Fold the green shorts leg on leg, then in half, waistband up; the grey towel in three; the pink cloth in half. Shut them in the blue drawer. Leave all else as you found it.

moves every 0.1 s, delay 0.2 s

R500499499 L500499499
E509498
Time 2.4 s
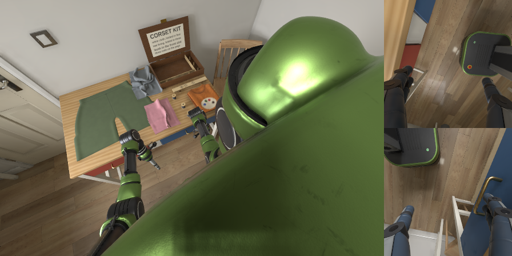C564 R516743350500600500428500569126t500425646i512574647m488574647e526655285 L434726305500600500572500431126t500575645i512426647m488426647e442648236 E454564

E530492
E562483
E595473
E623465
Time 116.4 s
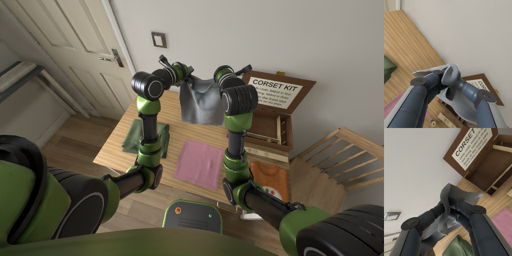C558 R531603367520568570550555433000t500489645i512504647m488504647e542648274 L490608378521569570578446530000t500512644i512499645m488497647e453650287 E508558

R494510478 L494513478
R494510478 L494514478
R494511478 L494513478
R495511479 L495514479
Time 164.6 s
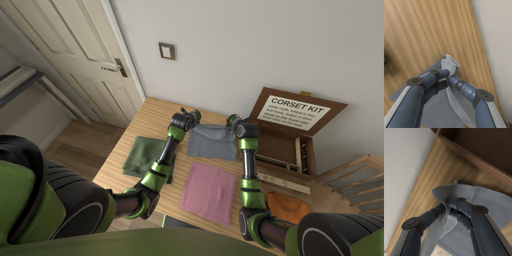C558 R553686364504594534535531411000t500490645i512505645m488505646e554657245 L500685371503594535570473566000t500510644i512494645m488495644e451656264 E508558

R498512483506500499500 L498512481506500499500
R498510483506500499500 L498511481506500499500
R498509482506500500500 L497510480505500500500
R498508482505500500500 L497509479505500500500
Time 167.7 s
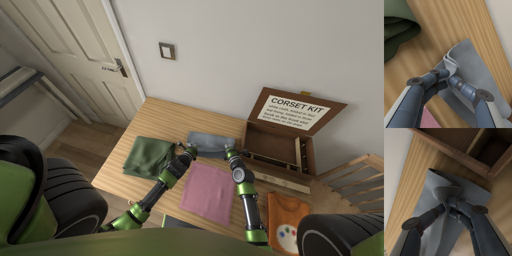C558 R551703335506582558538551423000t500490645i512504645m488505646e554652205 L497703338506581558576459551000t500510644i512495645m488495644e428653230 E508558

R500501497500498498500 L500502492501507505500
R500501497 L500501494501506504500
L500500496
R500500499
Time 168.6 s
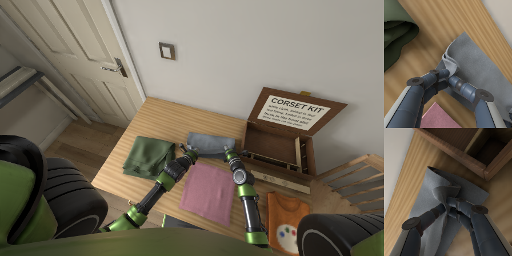C558 R550704334506581558543550425000t500490645i512504645m488505646e554651203 L497704335506581559585465540000t500509644i512494645m488495644e426652228 E508558

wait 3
R500499499t500521489i500487493m500485492 Lt500480489i500514493m500511495
R500498498501500500500t500506496i500500498m500499497 L499498499500501501500t500494496i500500498m500498499
R500498497t500490500i500516501m500515500 L499498498t500511500i500485501m500484502
R500498497t500483501i500521502m500520501 L499497498t500517501i500480501m500480502
R500498497t500481502i500522502m500521501 L499498497t500520502i500480502m500480503
Rt500489501i500512501m500512500 L499498497t500511501i500489501m500490501
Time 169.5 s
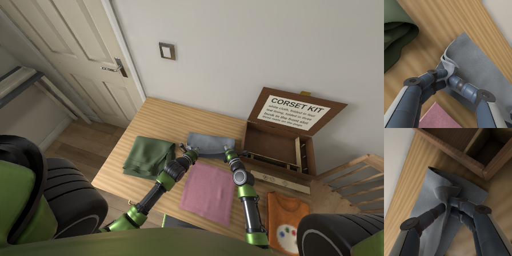C558 R550703333506581559543551425008t500486644i512511645m488511646e554651203 L497703335506581559586466539009t500513644i512488645m488488645e426652228 E508558

R500498497t500497500i500504500m500505500 L499499497
R500499497m500501500 L499499497i500500501
R500499494499499500500m500499500 L499499495499500500500t500499500i500501500
R500500491498499500500m500499500 L498499492498501500500i500501500
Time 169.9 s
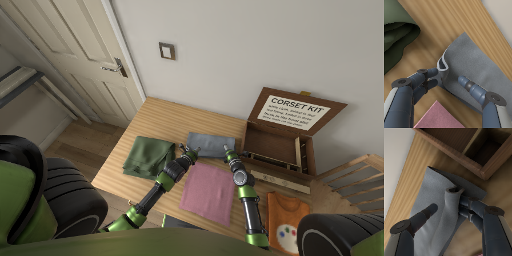C558 R550703333506581559543551425038t500472646i512527647m488527647e554651202 L497703334506581559586466539037t500528645i512473647m488474647e425652227 E508558

R501500486497499500500 L496500488497502501500
R501501481496499500500 L494501484496502502500
R502501479495498499500 L493501481495502502500
R502501477494498499500 L492501480494502502500
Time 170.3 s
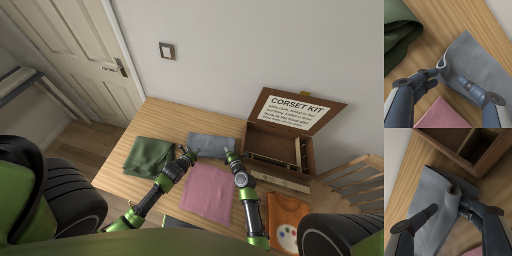C558 R551703330506582557543549425037t500473645i512527647m488526647e553650200 L496703331506582557586467539036t500527645i512474647m488474647e424651226 E508558

R502500478493497499500 L492500480494503502500
R501500478492497499500 L492499481493503502500
R500497480490496499500 L492497482491503503500
R500493482489496499500 L493493484490503503500
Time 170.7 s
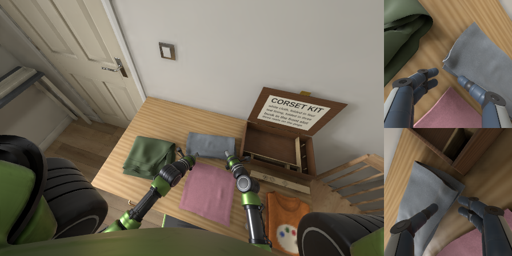C558 R551703322505586551546543423037t500473645i512527647m488526647e552648196 L493703325505586551588472538036t500527645i512474647m488474647e422650223 E508558

R500487486490496499500 L495488487490502502500
R500483489491497499500 L496483491491502502500
R500480493493498500500 L497479494493501502500
R500478495494498500500 L498477496494501501500
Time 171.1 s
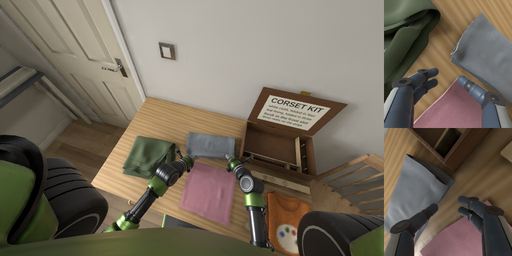C558 R551701316504591541550534420037t500473645i512527647m488526647e550647194 L491701319504591541590479538036t500527645i512474647m488474647e421649221 E508558

R500477497494498500500 L498477497495501501500
R500477498495498500500 L499478498495501501500
R500481499496498500500 L500481499496501501500
R500485500497499500500 L500485499
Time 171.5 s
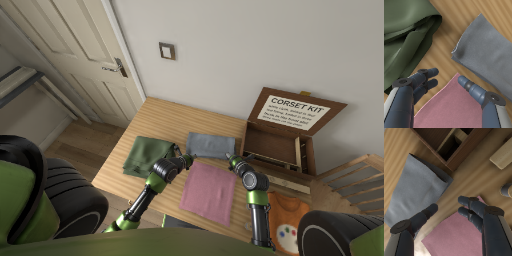C558 R551694314504593535552529419037t500473645i512527647m488526647e550647195 L490694318503594535591482538036t500527645i512474647m488474647e423649221 E508558

R500491500498499500500 L500491500498500500500
hold
L500498500
hold
